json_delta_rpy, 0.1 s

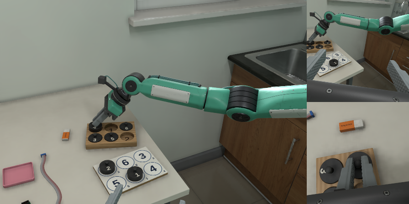R 927 -313 856, 63 23 -74, 35 -94 0, 13. L 609 154 1065, 1 -99 -13, -100 0 -6, 110. Camera 526 523 1521, 19 -83 -53, -97 -24 3

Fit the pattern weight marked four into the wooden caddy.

{"right": {"position": {"x": 0.1, "y": 0.0, "z": -3.3}, "rotation": {"roll": 0.2, "pitch": 0.2, "yaw": 0.1}, "grip": 0.00}, "left": {"position": {"x": 0.6, "y": 0.0, "z": -0.4}}}
